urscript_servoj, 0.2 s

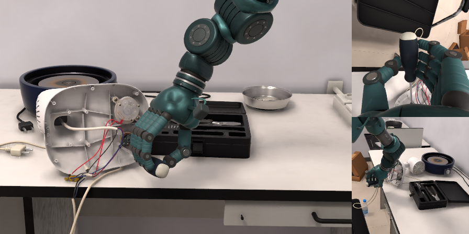R joints -32 42 105 -37 31 -59, 386 436 90, -32 41 -86, -28 82 49, 24, tips 0 -23 145, 35 19 146, 12 19 146, -12 18 146, -35 16 146. Camera -571 403 510, 94 -1 -33, 0 -100 2
servoj([-0.5561, 0.7361, 1.8310, -0.6402, 0.5374, -1.0381])
rq_move(207)
set_thumb([0.000, -0.023, 0.145])
set_index([0.035, 0.019, 0.146])
set_middle([0.012, 0.019, 0.146])
set_ring([-0.012, 0.018, 0.146])
set_little([-0.035, 0.016, 0.146])

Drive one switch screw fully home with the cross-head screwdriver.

servoj([-0.4946, 0.7680, 1.8543, -0.7539, 0.4667, -1.0666])
rq_move(236)
set_thumb([0.000, 0.004, 0.133])
set_index([0.035, 0.006, 0.142])
set_middle([0.012, 0.005, 0.140])
set_ring([-0.012, 0.008, 0.142])
set_little([-0.035, 0.006, 0.143])
